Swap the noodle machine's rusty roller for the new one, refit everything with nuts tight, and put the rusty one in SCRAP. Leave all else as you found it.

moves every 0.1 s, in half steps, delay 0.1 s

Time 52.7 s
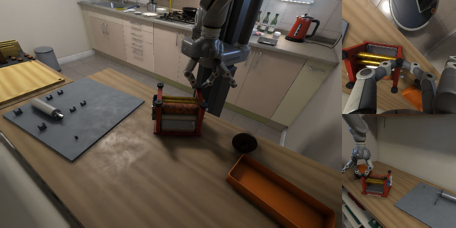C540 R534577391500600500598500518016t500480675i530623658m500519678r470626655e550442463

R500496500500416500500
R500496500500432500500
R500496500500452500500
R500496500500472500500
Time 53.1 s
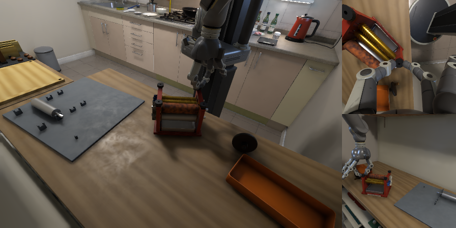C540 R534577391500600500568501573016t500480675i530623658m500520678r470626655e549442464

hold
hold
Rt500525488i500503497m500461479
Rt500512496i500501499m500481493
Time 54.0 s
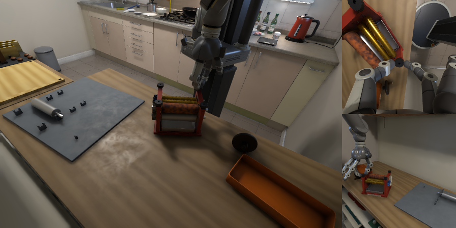C540 R534577391500600500559501581022t500477675i530623659m500523678r470626655e549442464

hold
Ri500502499
Rt500497500r500499501
hold
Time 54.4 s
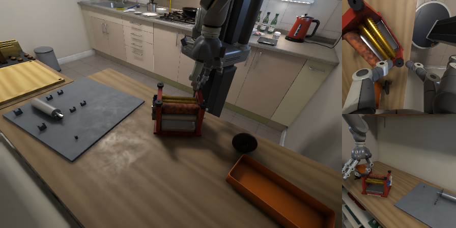C540 R534577391500600500559501581034t500471676i530625657m500528678r470625656e549442464

R502502501500510500500
R502502501500526500500
R500502500500548500500i500501499
R500502500501570498500
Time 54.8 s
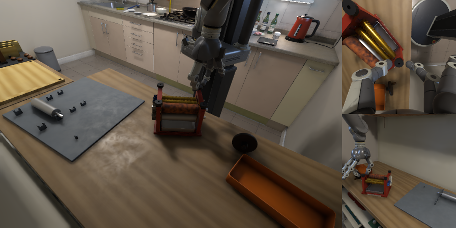C540 R534577391499600500570501571035t500470676i530624658m500528678r470625657e549442464

R500500500501584498500
R499500502500590500500i500502498
R499500502500594500500e510500498
R500500500500596500500
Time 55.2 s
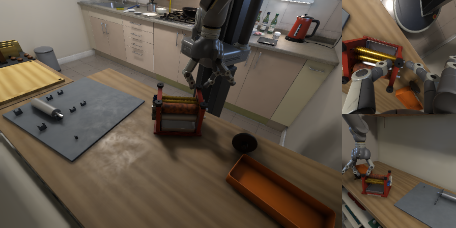C540 R534577391500600500599500513035t500470676i530623659m500528678r470625657e549442463

R501500498500596500500
R498500499500598500500
R499500502500598500500
R499500502500598500500
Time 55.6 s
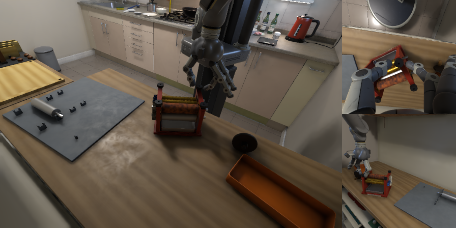C540 R534577391500600500581500442035t500470676i530623659m500528678r470625657e551442463

R502500501500598500500
R500500500500598500500
R500500500500598500500
R500498500500598500500
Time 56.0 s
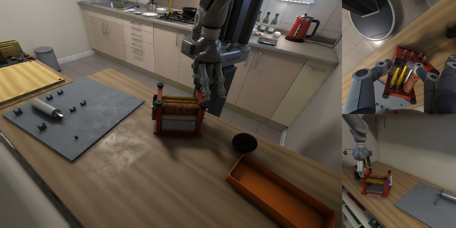C540 R534578391500600500518500402035t500470676i530623659m500528678r470625657e552442462

R499498502500598500500e511500501
R500500500500598500500
R502500501500598500500
R500500500500598500500
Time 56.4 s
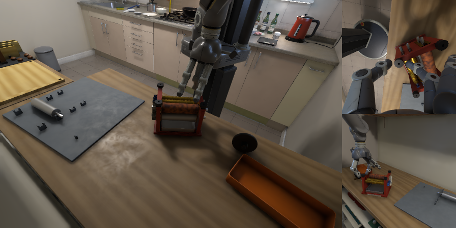C540 R534577391500600500444500417035t500470676i530623659m500528678r470625657e553442462

R499500502500598500500
R500500500499596502500
R500500500499598502500
R500500500498598499500e513500500
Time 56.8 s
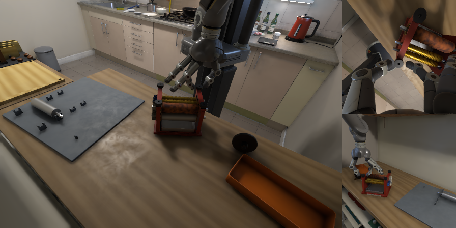C540 R534577391499600500402500478035t500470676i530623659m500528678r470625657e555442462

R500500500498598499500
R502500501500598500500
R500500500500598500500
R500500500500598500500
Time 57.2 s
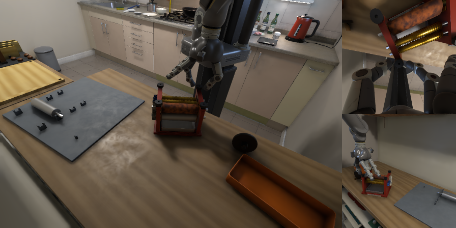C540 R534577391500600500415500552035t500470676i530623659m500528678r470625657e557443462

R500500500500598500500
R500498500500598500500
R500498500500598500500e520504496
R500500500500596500500
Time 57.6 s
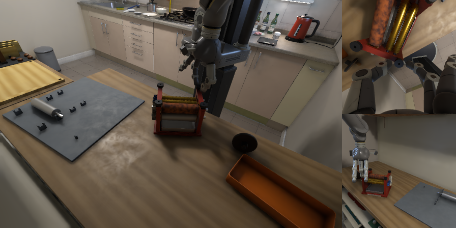C540 R534577391500600500475500597035t500470676i530623659m500528678r470625657e559443461

R500502500500592500500
R500502500500586500500
R500500500500570500500
R500500500500550500500e526506492
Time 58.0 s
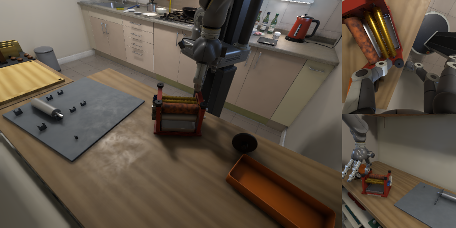C540 R534578391500600500542500591035t500470676i530623659m500528678r470625657e564444460

R500500500500528500500
R500500500500510500500
hold
hold
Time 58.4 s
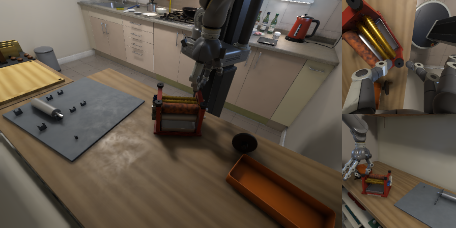C540 R534578391500600500559500581035t500470676i530623659m500528678r470625657e568445459

Ri500502498
Rt500504500m500496500
hold
Rt500504500m500496500
Rt500504500m500496500
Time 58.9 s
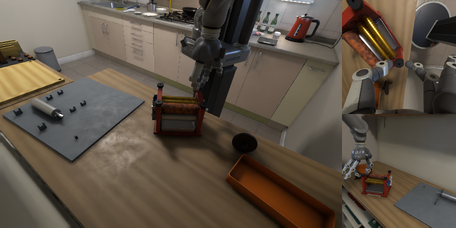C540 R534578391500600500558500581030t500472676i530622659m500526678r470625657e567445459

Rt500504500m500496500
Rt500504500m500496500
Rt500504500m500496500
Rt500504500m500501500
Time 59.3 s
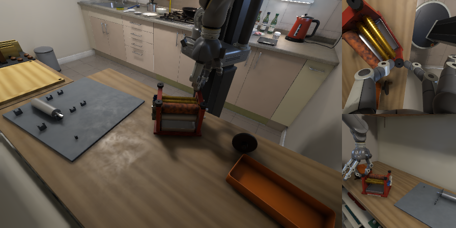C540 R534578391500600500558500581022t500476676i530622659m500522678r470625657e567445459

Rt500505498i500502498m500491497r500499501
Rt500515494i500499501m500474489r500493506
Rt500525488i500495504m500460479
Rt500526487i500492506m500459477r500493506
Rt500527487i500491507m500459477r500492506
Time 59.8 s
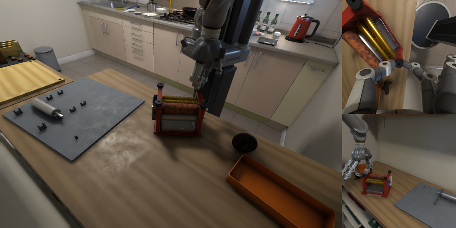C540 R534578391500600500558500581017t500479675i530618662m500519677r470619662e568445459

Ri500492506r500492506
Ri500492505r500492506
Ri500495503r500492505
Ri500500499r500497502
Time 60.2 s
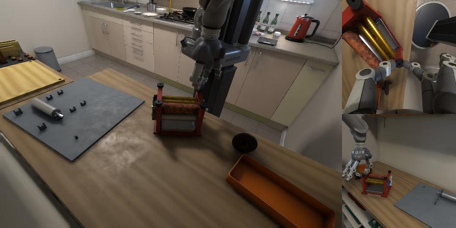C540 R534578391500600500558500581017t500480675i530608670m500519677r470611668e568445459

Ri500514490r500512490
Ri500515489r500515489
Ri500514488r500515488
Ri500507493r500509492
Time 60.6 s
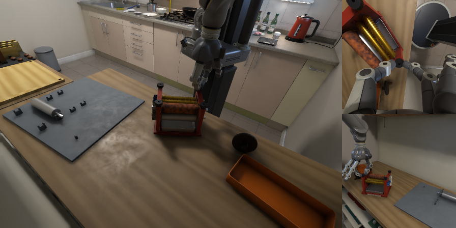C540 R534578391500600500558500581017t500480675i530620661m500519677r470619661e568445459

Ri500506495
hold
hold
hold
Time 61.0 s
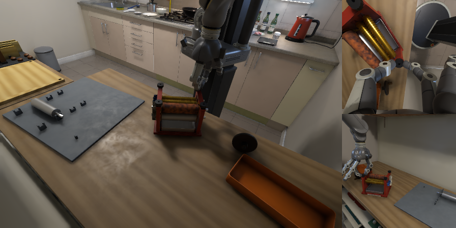C540 R534578391500600500558500581017t500480675i530623658m500519677r470626655e568445459

hold
R499500502500486500500
R499500502500466500500
R499500502500444500500
R500500500500424500500
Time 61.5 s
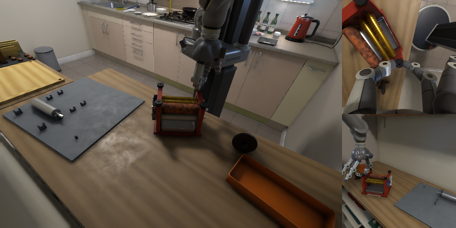C540 R534578391500600500548500588016t500479675i530624657m500519677r470626655e566444459

R499500502500410500500
R499498502500404500500
R500498500500402500500
R500498500500402500500
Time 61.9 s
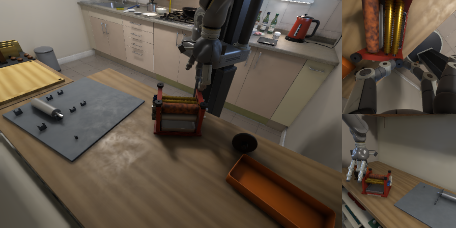C540 R534578391500600500483500599016t500479675i530624657m500519677r470626655e561443461

R499498502500402500500
R500496500500402500500
R500496500500408500500
R498496499500418500500e496500505
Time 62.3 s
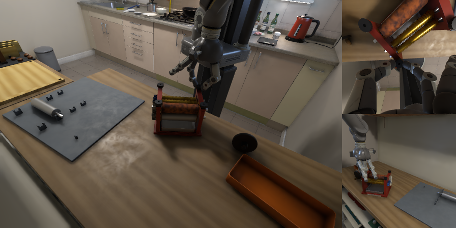C540 R534578391500600500419500559016t500480675i530624657m500519677r470626655e557443461

R498496499500436500500
R500496500500458500500
R500496500500480500500
hold
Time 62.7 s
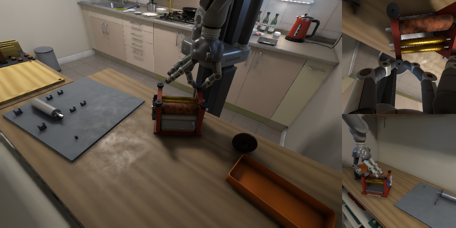C540 R534577391500600500401500513016t500479675i530624657m500519677r470626655e556443462

hold
R498496499500484500500
R500496500500464500500
R500496500500444500500
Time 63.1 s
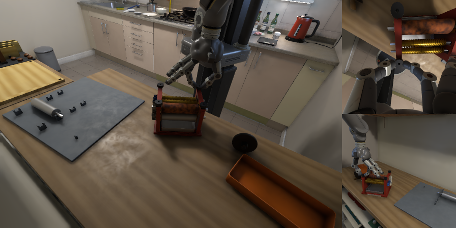C540 R534577391500600500400500505016t500479675i530624657m500519677r470626655e556443462

R500496500500426500500
R500496500500412500500
R500496500498404499500
R500496500498402499500
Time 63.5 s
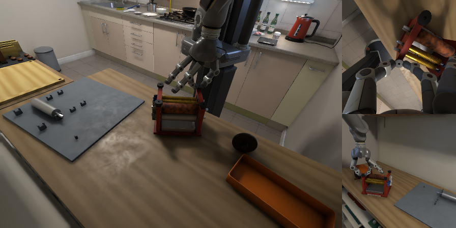C540 R534577391500600500412500452016t500479675i530624657m500519677r470626655e554443462

R500496500499400502500
R500496500499400502500
R500496500500402500500
R500498500500408500500e502500496
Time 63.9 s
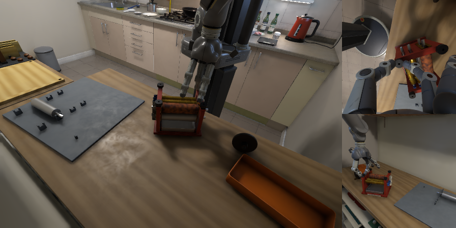C540 R534577391500600500470499404016t500479675i530624657m500519677r470626655e552442463

R500500500502418501500
R500500500502438501500
R498500499500458500500
R500500500500478500500
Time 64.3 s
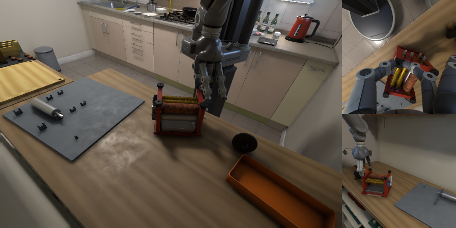C540 R534577391500600500531500405016t500479675i530624657m500519677r470626655e552442463

hold
hold
hold
R500488500
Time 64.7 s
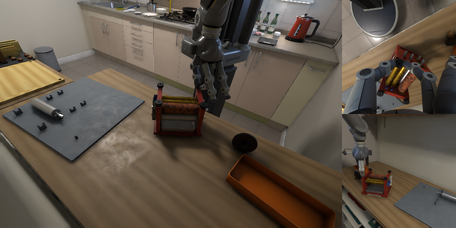C540 R534577391499600500541500409016t500479675i530624657m500519677r470626655e552442463

R499476497500502500500
R493474477500512500500
R486478454500524500500
R481484427500534500500
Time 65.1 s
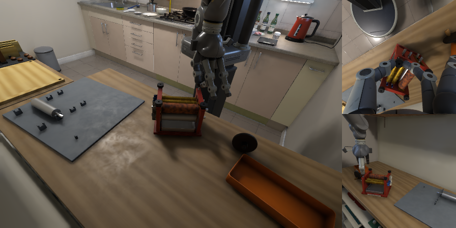C540 R533573389499600500537500407016t500479675i530624657m500519677r470626655e552442464

R477490412500540500500
R475496405500544500500
R474500404498546499500
R474504404498546499500e514542416
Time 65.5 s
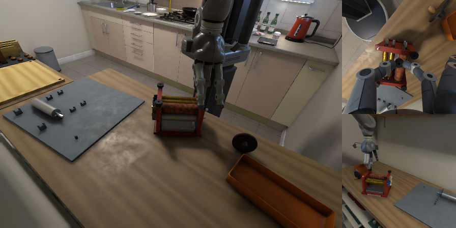C540 R528570371499600501508501400016t500479675i530624657m500519677r470626655e554447449

R473512406498546499500e515548414
R476528410497542501500
R475546416497540501500
R479564431497534501500
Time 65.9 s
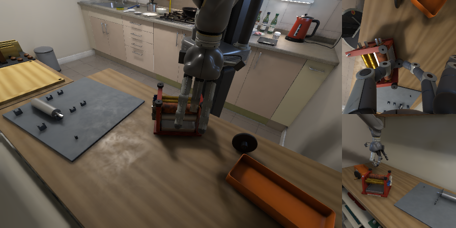C540 R523573350500600501473501404016t500479675i530624657m500519677r470626655e557458429

R485580447497524501500
R492592465497516501500
R495596482496510498500
R497590492
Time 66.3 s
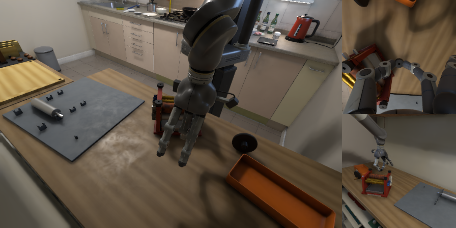C540 R519591337500600501454501411016t500479675i530624657m500519677r470626655e557472413

R498578499497500501500e502536472
R499558502
R501538503
R498526504
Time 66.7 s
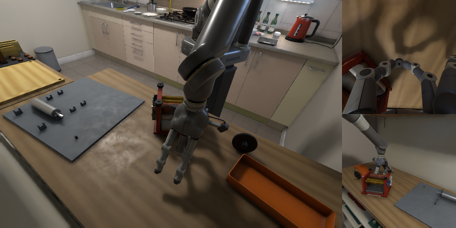C540 R519608336500600501452500412016t500479675i530624657m500519677r470626655e556480406

R499520502
R500510500
R500502500
hold
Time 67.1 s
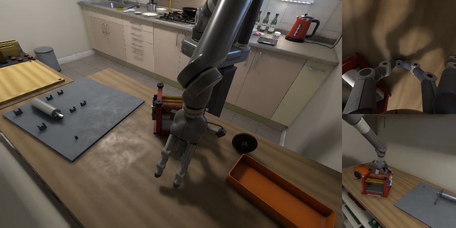C540 R519612336500600500452500412016t500479675i530624657m500519677r470626655e555482405

hold
Rt500520491m500468484
Rt500507498i500501499m500488496
Rt500499500i500501500m500501500
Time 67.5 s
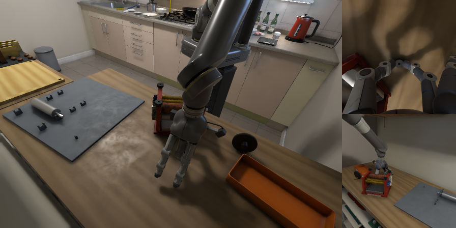C540 R519612336500600500452500412017t500479675i530624657m500520677r470626655e555482405

Rt500498500m500502500
Rt500497500m500502500
Rt500496500i500501500m500503500
Rt500493500i500499501m500506500r500499501
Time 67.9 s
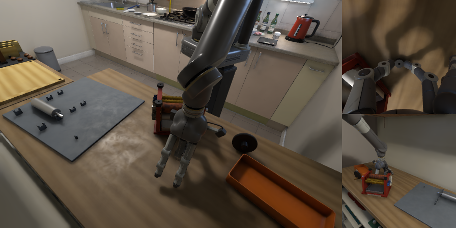C540 R519612336500600500452500412023t500476675i530624657m500523678r470626655e555482405

Ri500501500m500505500
hold
hold
R500498500r500500501
R500484500
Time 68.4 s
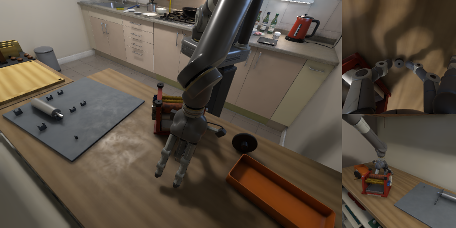C540 R519612336500600500452500412034t500470675i530625656m500528678r470625656e555482405

R500468500
R499452502
R499444502
R500448500
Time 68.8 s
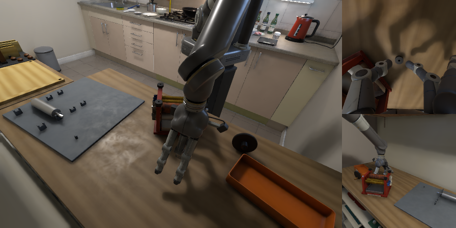C540 R519606336500600500452500412034t500470675i530625657m500528678r470625657e556479408

R502462501
R500480500
hold
hold
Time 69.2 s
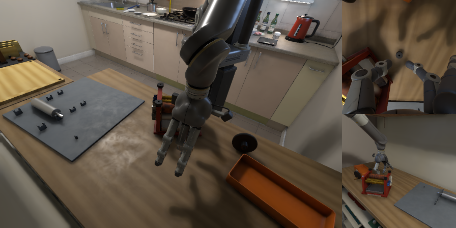C540 R519597336500600500452500412034t500470675i530625657m500528678r470625657e556475411

hold
Rt500496500m500504500
Rt500487500m500513500
Rt500479500m500521500
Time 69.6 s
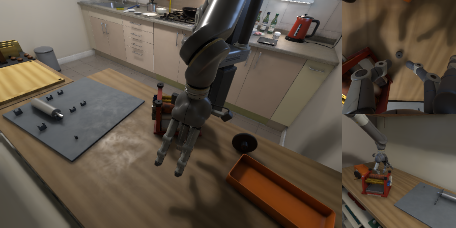C540 R519597336500600500452500412038t500468675i530625657m500530678r470625657e556475411

Rt500474500m500526500
Rt500472500m500527500
Rt500474500m500527500
Rt500471500m500527500
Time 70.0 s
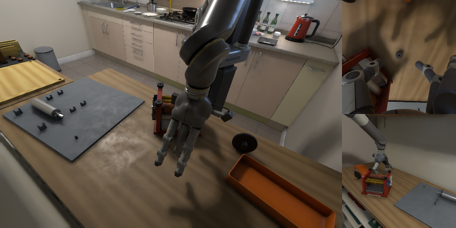C540 R519598336500600500452500412096t500441676i530625657m500560679r470625657e556475411

Rt500471500m500527500
Rt500477499m500518499
Rt500488499
R500498500t500502501m500498500
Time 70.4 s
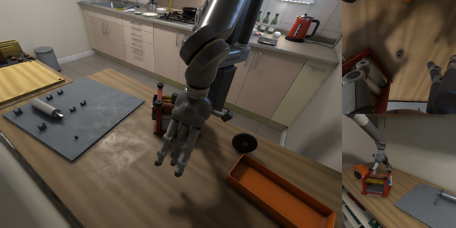C540 R519598336500600500452500412152t500409676i530625657m500590678r470625657e556475411

R502486501500502500500t500511500m500489500
R501468503500504500500m500488500
R505444509500522500500t500510499m500490500
R508426517500544500500t500507499m500490499e530470531
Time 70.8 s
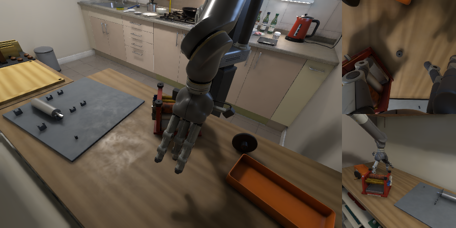C540 R519593336500600500449500414136t500419677i530625657m500578679r470625657e556473412

R513426524500568500500t500507499m500489499
R519438531500590500500t500506500m500489500
R518452533501600498500t500507500m500488500
R519464535501600498500t500507500m500487500e548488524
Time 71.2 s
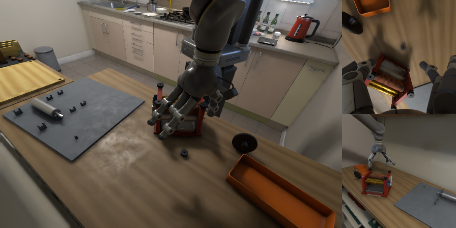C540 R522577342500600499410499457116t500427676i530625657m500566678r470625657e564466420

R519476535502600501500t500508500m500488500
R522482534502600501500t500508500m500488500
R520486533501600498500t500509500m500488500
R518488533501600498500t500509500m500488500e555510514
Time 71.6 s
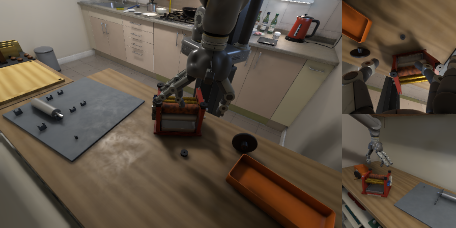C540 R527572350500600499406500534093t500435676i530625657m500551678r470625657e575464426

R518492533502600501500t500510500m500488500
R522496534502600501500t500510500m500488500
R518496533500594500500t500509500m500488500
R515498529501584498500t500510500m500489500
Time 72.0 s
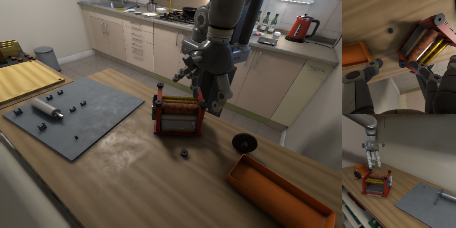C540 R531570357500600499457501590068t500445676i530625657m500537678r470625657e588466430

R511500523503566499500t500511500m500495500
R509500515502548501500t500512500m500496500
R505500509500526500500t500512500
R502500505500508500500t500513500
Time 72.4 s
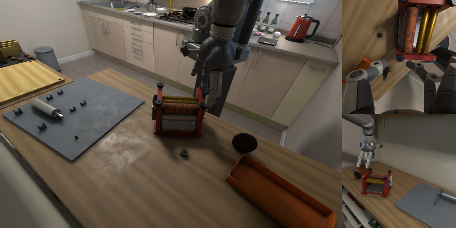C540 R534570362500600499502501600048t500457676i530625657m500529678r470625657e598471431

Rt500502499i500499501m500496499
Rt500510497i500496503m500484495r500497503
Rt500505499i500499500m500501500r500499500
Rt500511498i500498502m500490497r500498502
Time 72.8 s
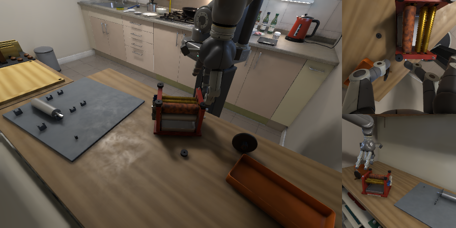C540 R534570362500600499504501600030t500466675i530623659m500520676r470624658e598471432

Rt500502501i500503498m500509502r500501499
hold
hold
Rm500504501r500502498
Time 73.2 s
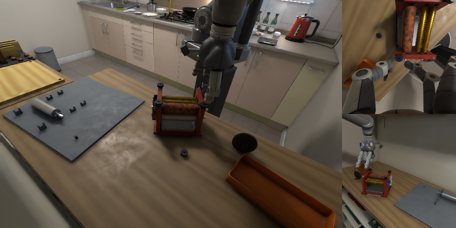C540 R534570362500600500503501600032t500471675i530624657m500526677r470623659e598471431

R499500502500502500500
R497504501500510500500
R498512499501520498500
R498518499501530498500
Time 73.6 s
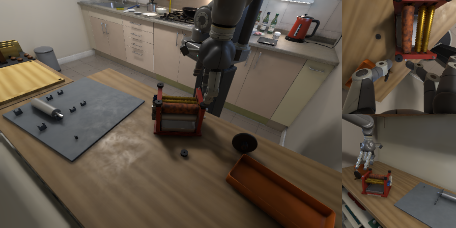C540 R534571362500600500509500600034t500470676i530624658m500528678r470622659e599472431

R500522500500538500500
R502522501500538500500
R499518502500530500500
R497516501500524500500
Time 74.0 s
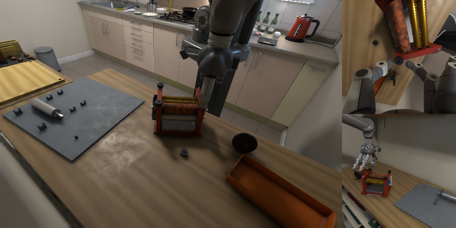C540 R534575362500600500535500594035t500470676i530624658m500528678r470622659e602478427

R500514500500520500500
R502510501500514500500
hold
hold
